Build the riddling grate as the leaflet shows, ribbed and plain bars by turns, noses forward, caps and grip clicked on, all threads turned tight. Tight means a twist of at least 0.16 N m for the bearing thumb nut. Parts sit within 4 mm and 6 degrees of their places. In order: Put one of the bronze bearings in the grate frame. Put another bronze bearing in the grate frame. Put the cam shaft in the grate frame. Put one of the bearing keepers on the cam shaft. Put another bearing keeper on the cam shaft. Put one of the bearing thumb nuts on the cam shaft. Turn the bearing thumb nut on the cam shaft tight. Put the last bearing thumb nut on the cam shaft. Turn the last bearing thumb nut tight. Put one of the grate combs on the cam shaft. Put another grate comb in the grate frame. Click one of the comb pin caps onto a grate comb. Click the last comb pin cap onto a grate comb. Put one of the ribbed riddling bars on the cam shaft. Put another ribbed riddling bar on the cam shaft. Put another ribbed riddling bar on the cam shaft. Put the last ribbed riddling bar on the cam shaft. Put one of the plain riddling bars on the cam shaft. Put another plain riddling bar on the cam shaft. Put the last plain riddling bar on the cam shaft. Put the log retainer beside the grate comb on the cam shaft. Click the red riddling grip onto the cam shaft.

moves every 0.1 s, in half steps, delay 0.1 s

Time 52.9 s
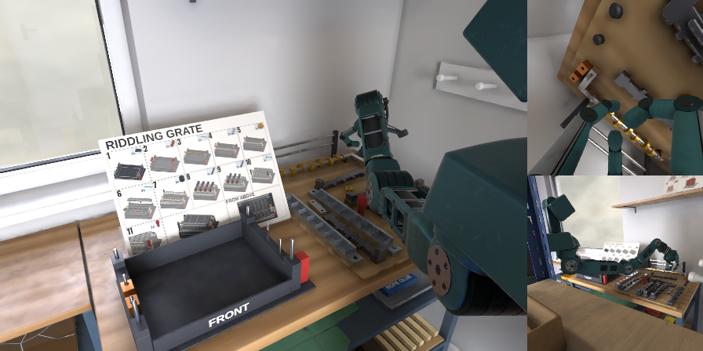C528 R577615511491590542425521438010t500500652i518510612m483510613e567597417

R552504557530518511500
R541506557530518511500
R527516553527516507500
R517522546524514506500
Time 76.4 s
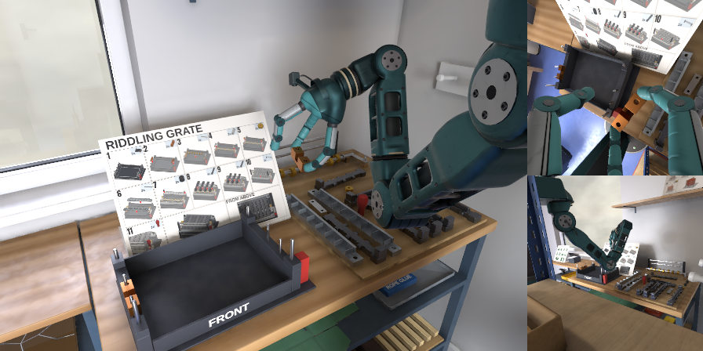C528 R513575418450587496582548530074t500456652i540523652m460523653e562586389

R445558435500472500500m533481488
R456572446498476499500i467481488
R465578459496480498500
R477574473492486494500m534481488
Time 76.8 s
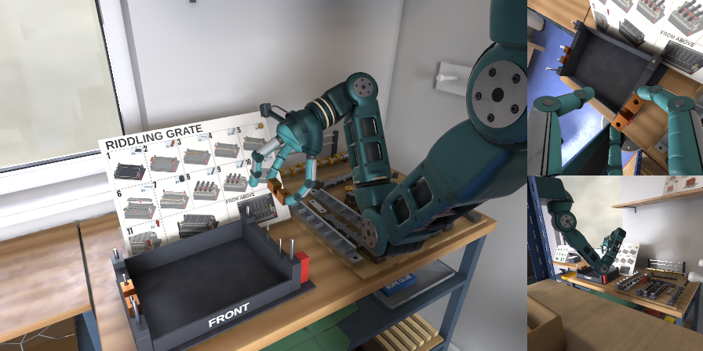C528 R502588405453587487575548545074t500456652i540523652m460523652e555593378

R487564486489492491500i466480488
R495550496489498489500m534480487
R499534497491500490500
R501516498i465480487m535480487
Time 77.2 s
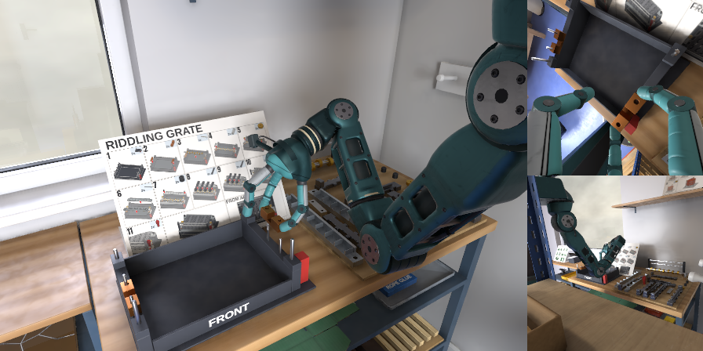C528 R500601402459588478576547545074t500456652i540523653m460523652e554596372

R502506501
R502500501
Rm535480486
R500498500
R501502503
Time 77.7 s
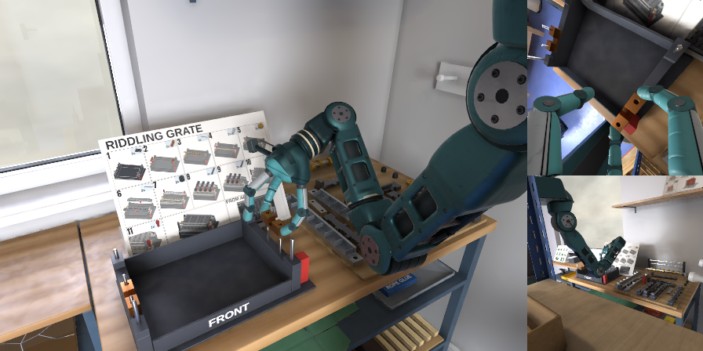C528 R500602402460589477577546545074t500456652i540523652m460523652e554596371

R502506505i465480486
R503508503
R502508501500498500500
R500510500
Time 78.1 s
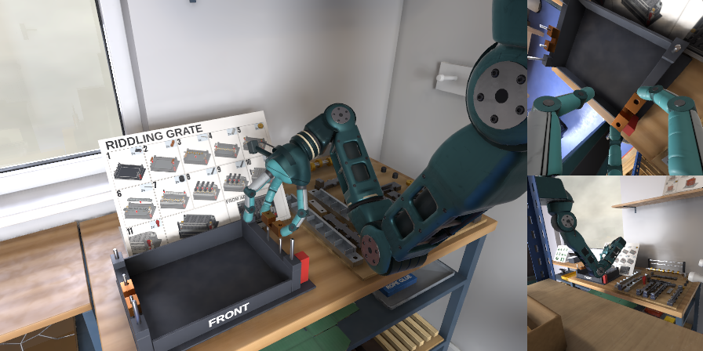C528 R500603402460589477577546545074t500456652i540523652m460523652e554597371

R500510500
R500510500
R500510500
R500510500
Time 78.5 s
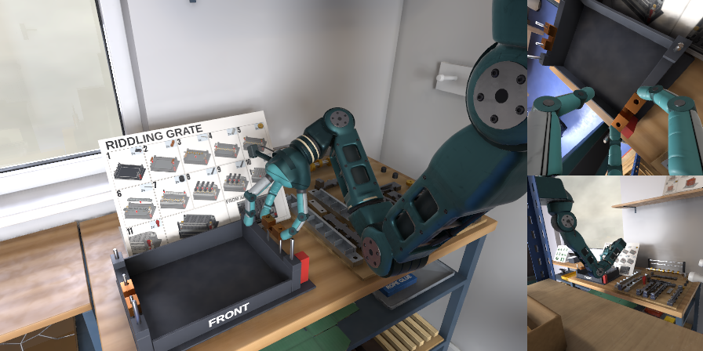C528 R500606402460589477576546545074t500456652i540523652m460523652e554597370

R500510500
R500510500
R500510500
R502510501
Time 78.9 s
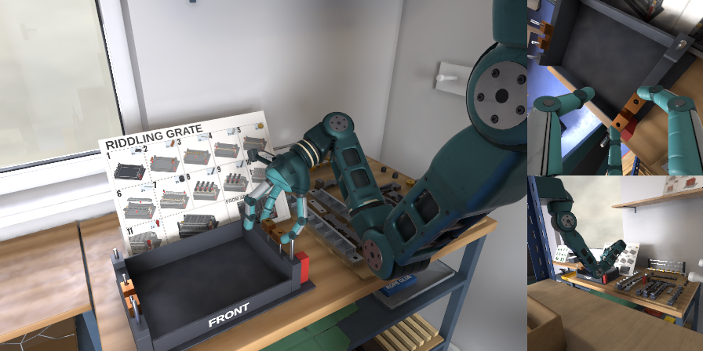C528 R500608402460589477576546545074t500456652i540523652m460523652e555598369

R502510501
R500510500
R500510500
R500510500
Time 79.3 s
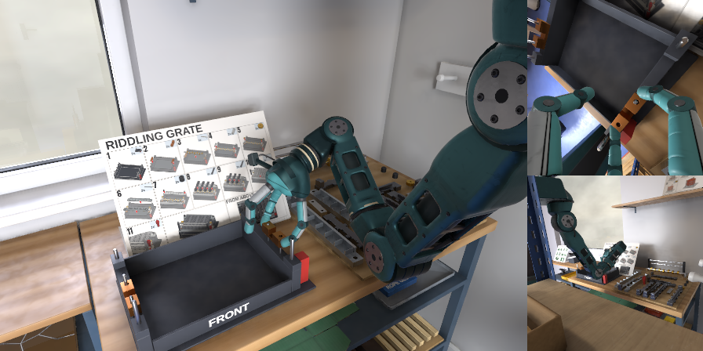C528 R500610403460589477576546545074t500456652i540523652m460523652e555598369

R500510500
R500510500
R500510500
R500510500
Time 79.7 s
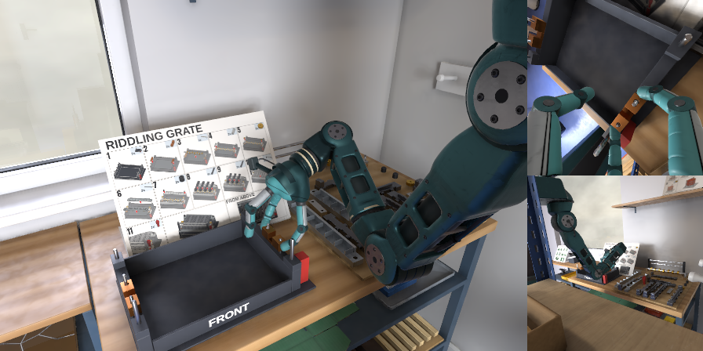C528 R500613402460589477576546545074t500456652i540523652m460523652e555598368

R500510500
R500510500
R502510501
hold
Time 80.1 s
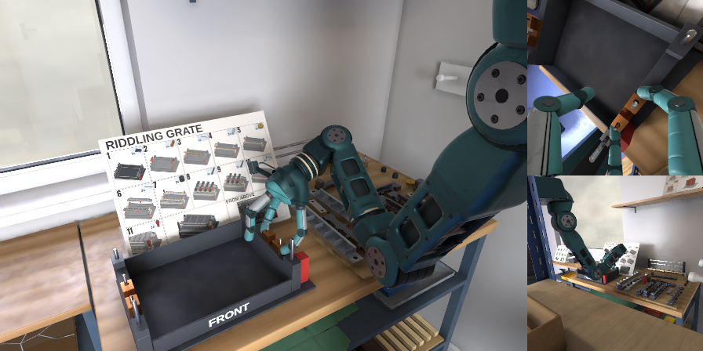C528 R500615402460589477576546545074t500456652i540523652m460523652e556599367

R500502500i465480486
hold
hold
Rt500494500i469482489m531482489
Rt500490500i473484491m527484491
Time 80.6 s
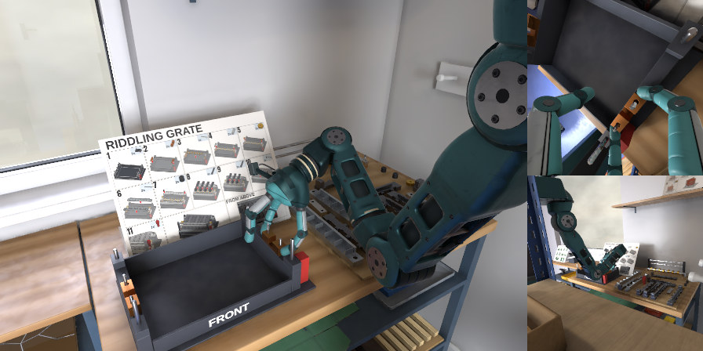C528 R500616402460589477576546545074t500456652i540523652m460523652e556599367

Ri474485491m526485491
Ri475486492m525486492
Ri476486492m524486492
Ri477487493m523487493
Ri479488493m522487493
Ri480488494m521488494
Ri481489494m520489494
Ri482490495m518489495
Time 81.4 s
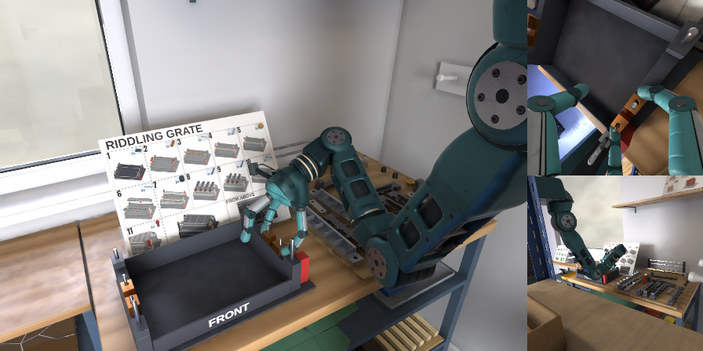C528 R500616402460589477576546545081t500447652i540523652m460523652e556599366

Ri483490496m517490495
Ri484491497m516491496
Ri485491497m515491497
Ri486492497m514492497
Ri487493498m513493498
Ri488493498m512493498
Ri489494499m511494498
Ri490495499m510494499
Ri492495499m508495499
Ri492496499m507496499
Ri493496500m506496500
Ri495497500m505497500
Ri496497500m504497500
Ri497498500m504498500
Ri497499500m503499500
Ri498499500m502499500
Ri499500500m501500500
Ri501500500m499500500
hold
Ri502501500m498501500
Ri502501500
Ri503501500m497502500
Ri503502500m496502500
Rm495503500
Rm495503500
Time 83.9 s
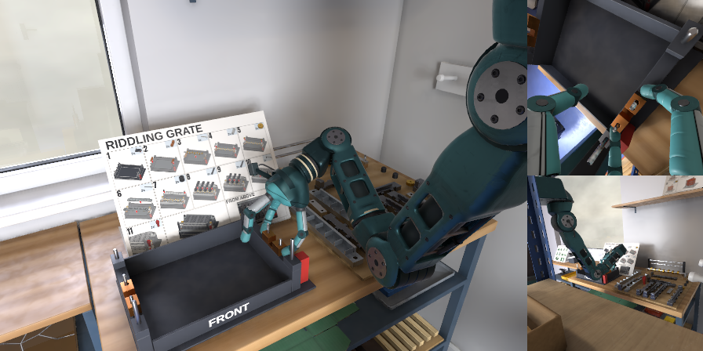C528 R500616403460589477576546545086t500446652i545526652m457525652e556599367

Rm494503500
R503494499m494504500
R503480499m493504500
R502464501506502501500t500505500i496497500m499500500
R499454502520504504500t500511500i491495500m500500501
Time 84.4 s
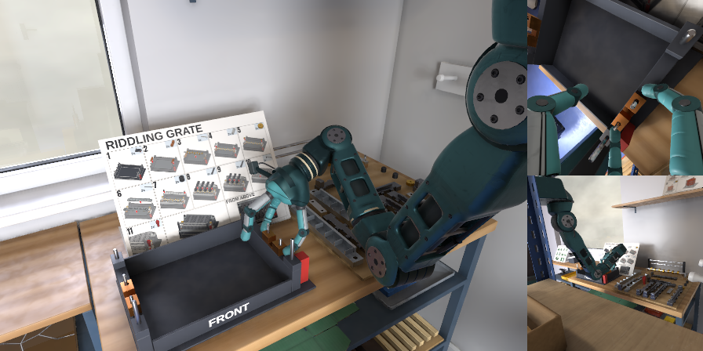C528 R500614403460589477576546545090t500446652i546527652m454527652e556599367

R500452504535508509500t500512500i490494500m501500500
R502454510548514510500t500512500i490494500
R505458519556520511500t500512500i490494500
R505464528560524508500t500512500i490494500
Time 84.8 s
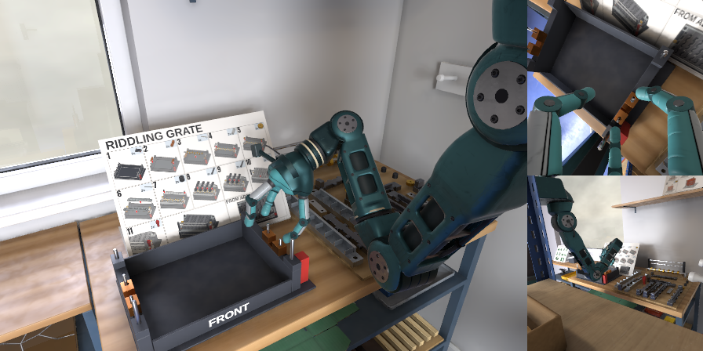C528 R500605404456590500577538550075t500459652i537521653m453527653e556600364

R505470535559524504500t500512500i489494500
R504474541561524500500t500502499i497499499m504497500
R505476550563522496500t500506498i492495497m513492499
R504480556560520491500t500502500i497498500m503498500
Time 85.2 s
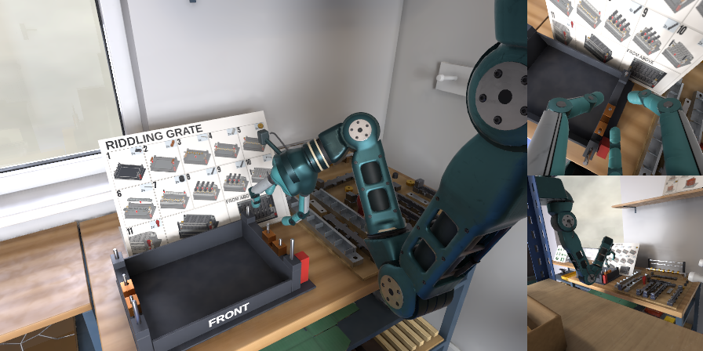C528 R501598413457579544585519549058t500472652i526515652m453527652e559603354

R504482561559518484500m505497500
R505486565560516478500m506497500
R505490565558512471500m510494500
R503492564556510465500m510494500
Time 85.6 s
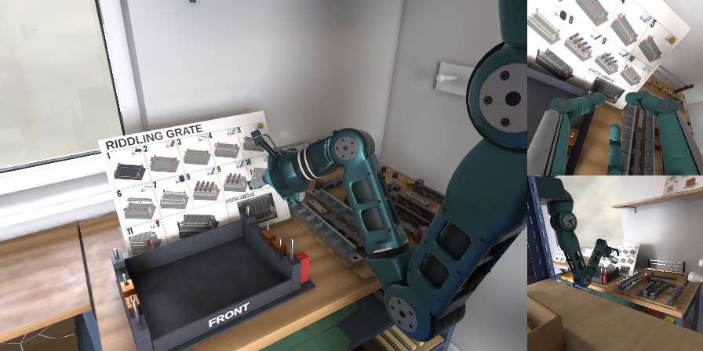C528 R503593426472555578591490540048t500474652i523513652m461522652e559605347

R501496564553510462500m510494500
R502498562550508459500t500501500i498499500m505497500
R503498560548508455500t500507498i491495497m506496498
R503500558545506452500t500500501i499500500m501499500
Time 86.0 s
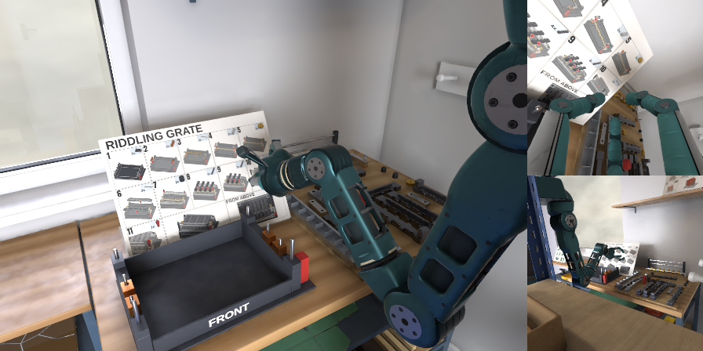C528 R504591440489526596586454523039t500474652i523513652m473516652e558605345

R504500556541504450500t500499500m504498500
R505502554538504447500
R506502553536504446500
R505504550534504445500t500499500
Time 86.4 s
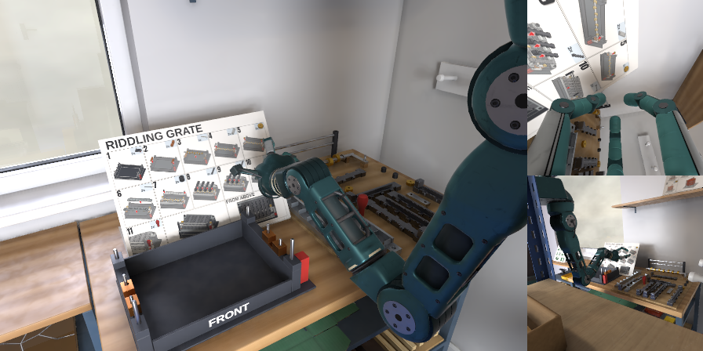C528 R505589452497498600563422500035t500475652i521512652m476514652e556604347

R508502547533502444500
R509502545532502442500
R510502543529502443500
R510502541529500443500
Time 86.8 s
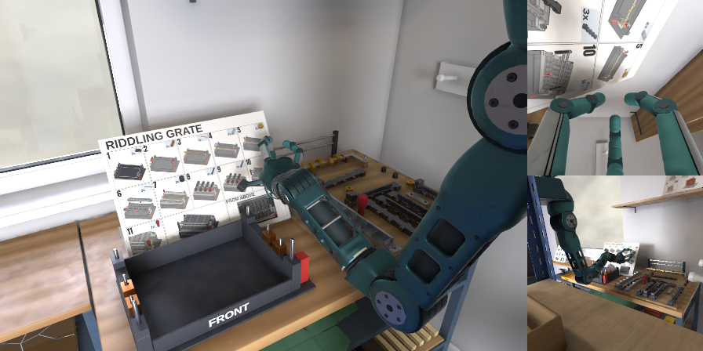C528 R507589462493475597527406478035t500474652i522512652m477513652e554604351

R511502540527500442500
R512500538526500439500
R511498535524500439500
R514500534523500440500
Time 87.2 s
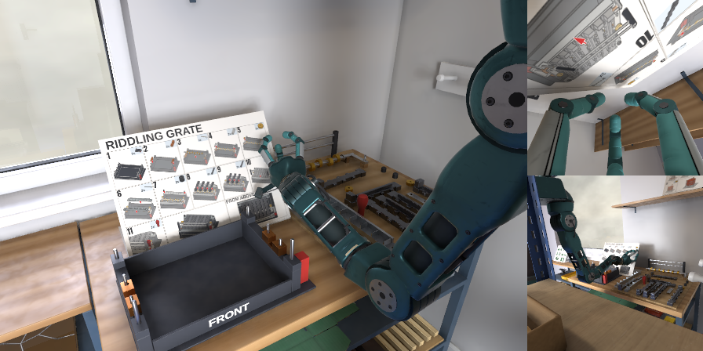C528 R508588470479462590487410459035t500474652i522512652m477513652e553602355

R514498534522500440500
R514500532520498439500
R515498530520498439500
R516498529522498440500i501501500
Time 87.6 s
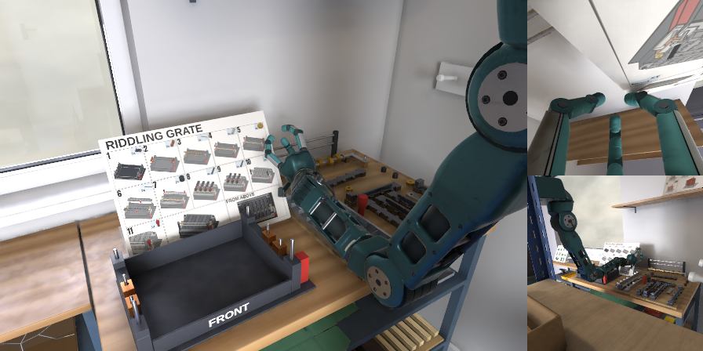C528 R511588477460461583452432445035t500474652i521512652m477513652e554601360

R515496526522500438500
R516496524522500438500
R518492525522498440500
R521494527519498441500
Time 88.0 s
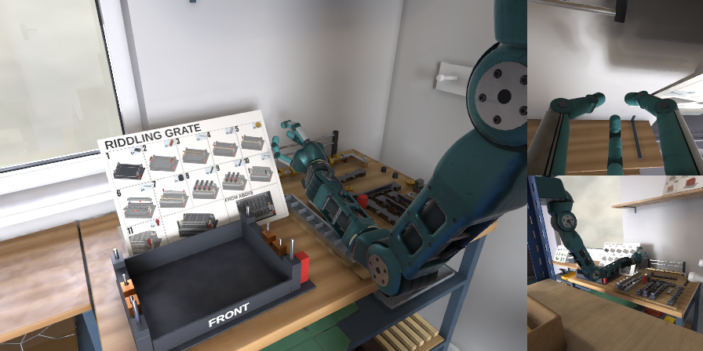C528 R513588482444471577429469437035t500474652i522513652m477513652e556600364

R531492535518490449500
R546496546510476467500
R556500548504468476500
R554500541505472467500
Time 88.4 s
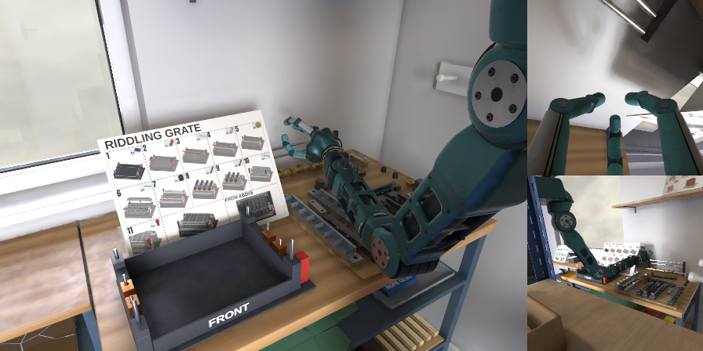C528 R519587489429484569430502429036t500474652i523513652m477513652e560597372

R542500529511480455500
R527500518516488444500
R519500512518492438500
R515500511519494436500
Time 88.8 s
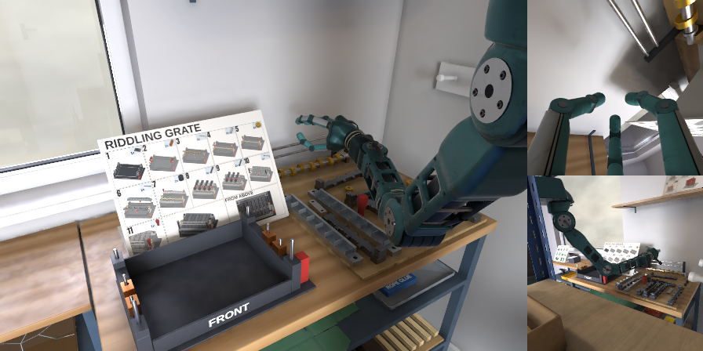C528 R528588495418504557446526420036t500474652i523513652m477513652e566591382

R513500510515496450500
R508500508507498473500
hold
hold
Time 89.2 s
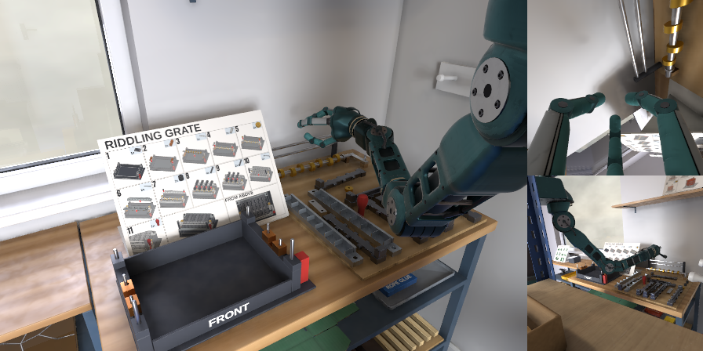C528 R531588497421527556462550422036t500474652i523513652m477513652e568589386

hold
hold
R505500504507498475500
R509500508513496449500
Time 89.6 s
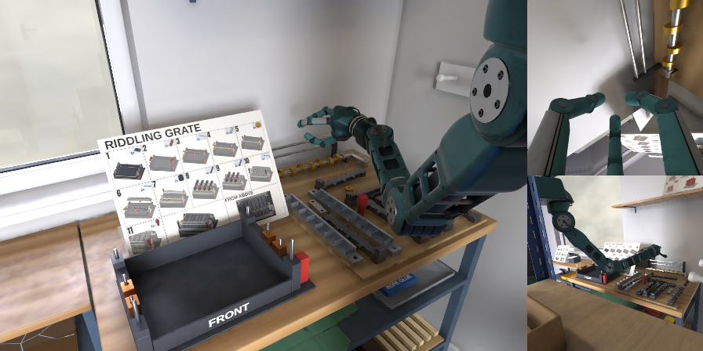C528 R531589497422528556463551422036t500474652i523513652m477513652e568589386

R514496513518494438500
R514500513516492437500
R513498514514492436500
R513500516512492436500
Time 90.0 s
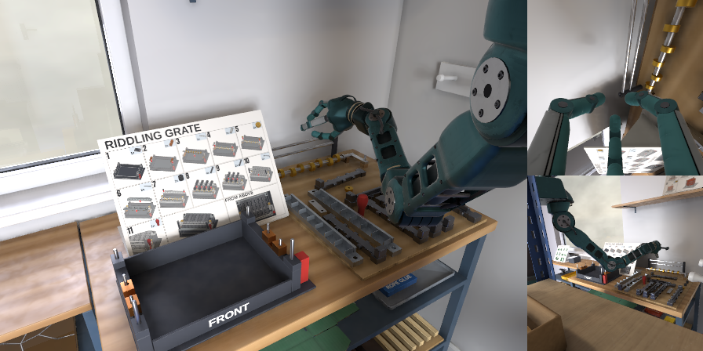C528 R534589500437553557494570429036t500474652i523513652m477513652e568586389

R514498523512490437500
R516500529507490438500
R520504535499492447500
R520506539491496459500
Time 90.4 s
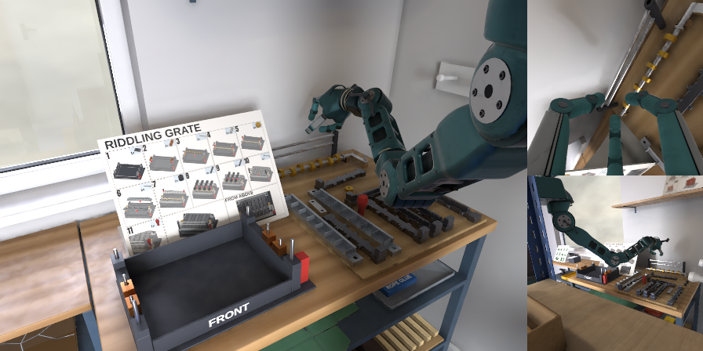C528 R538590505462572558531569434036t500474652i523513652m477513652e566580396

R517508536488498477500
R511510526486500492500
R505508513
hold
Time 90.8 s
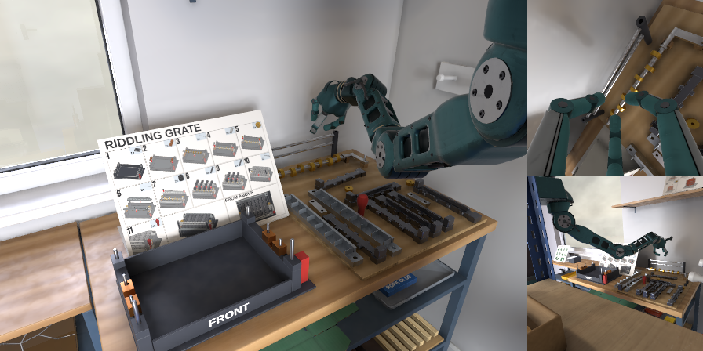C528 R541592511472582550541558429036t500474652i523513652m477513652e566569404

hold
hold
R500504500
R500514500e500512500
R500528500e500528500
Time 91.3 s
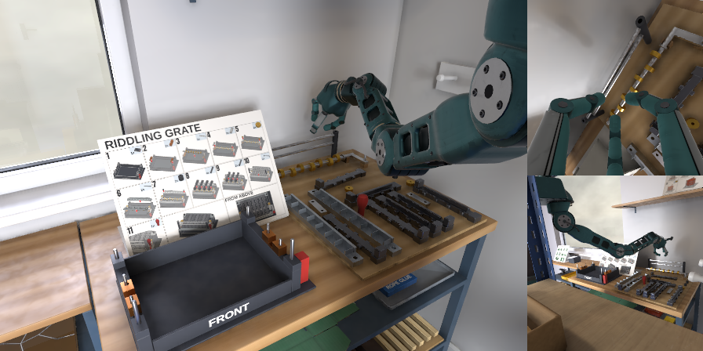C528 R541592512472582551540558429036t500474652i523513652m477513652e566568405

R500544500e500540500
R500550500e500542500
R500548500e500540500
R500538500e500538500
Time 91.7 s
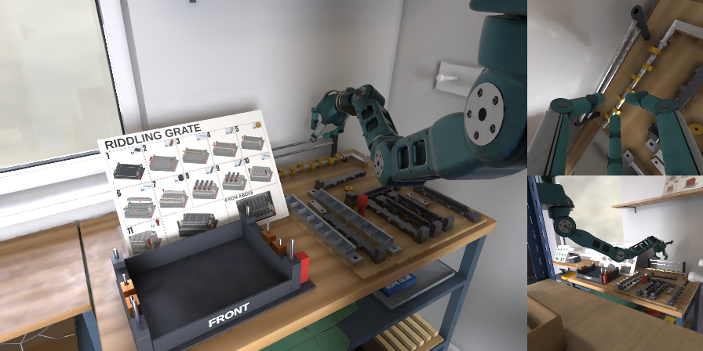C528 R541600512472582550540558429036t500474652i523513652m477513652e566575405

R500536500e499538502
R500538500e499540502
R500540500e499540502
R500538500e499540502
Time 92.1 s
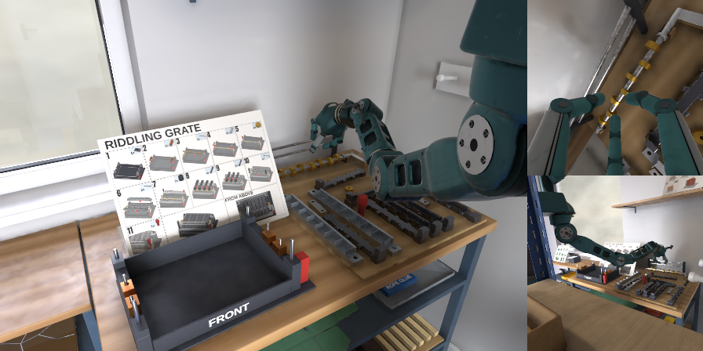C528 R541609512472582550540558429036t500474652i523513652m477513652e566583405

R500540500e500540500
R501538498e499540502
R501538498e499540502
R500530500e501536503
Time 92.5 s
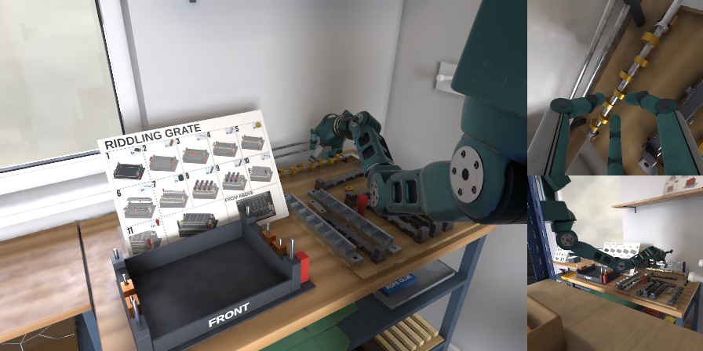C528 R541617512472582550540558429036t500474652i523513652m477513652e566592405

R500518500e500526504
Re500512504
hold
hold
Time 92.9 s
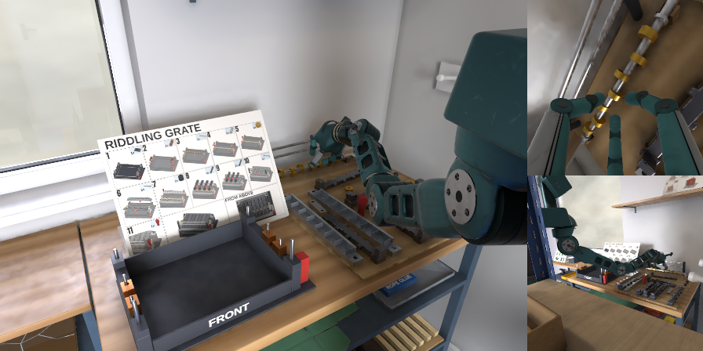C528 R541621512472582550540558429036t500474652i523513652m477513652e566597405

hold
hold
R499506502
R498508504
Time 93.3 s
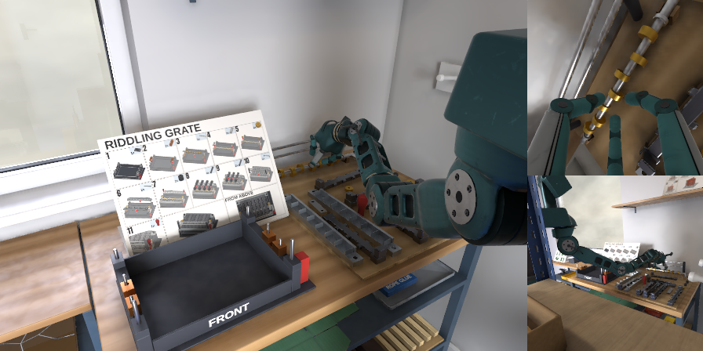C528 R541621512472582550540558429036t500474652i523513652m477513652e566597405

R496510505
R495512507498500499500
R494518508
R495518511
